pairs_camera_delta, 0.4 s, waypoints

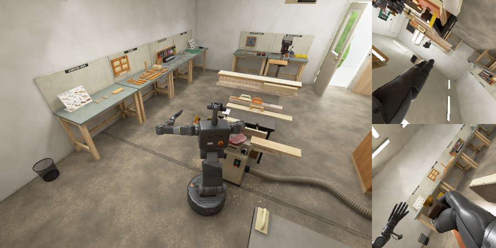R 275 -45 2252, -98 3 -21, -18 -63 75, 0, tips 16 49 116, 21 53 124, 5 35 118, -11 42 118, -28 55 109. L -153 -166 2201, -32 -76 56, -93 14 -34, 29, tips 55 -104 74, 27 -143 97, 4 -153 102, -18 -145 98, -40 -122 85. Base. Camera 2289, -1 -80 -59

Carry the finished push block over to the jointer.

R: position x=-1 y=+21 z=+19 rotation rx=-0.3 ry=+4.1 rz=-4.1 thumb thumb_x=+6 thumb_y=+30 thumb_z=-19 index index_x=-2 index_y=-28 index_z=-15 middle middle_x=+0 middle_y=-2 middle_z=-1 little little_x=+1 little_y=-2 little_z=+0 | L: position x=-7 y=+7 z=+1 rotation rx=-10.6 ry=+8.5 rz=-11.7 thumb thumb_x=+0 thumb_y=+1 thumb_z=+0 index index_x=+0 index_y=+0 index_z=+0 middle middle_x=+0 middle_y=+0 middle_z=+0 ring ring_x=+0 ring_y=+0 ring_z=+0 little little_x=+0 little_y=+1 little_z=+0 | base forward=+0 left=+0 turn_left=+0.0
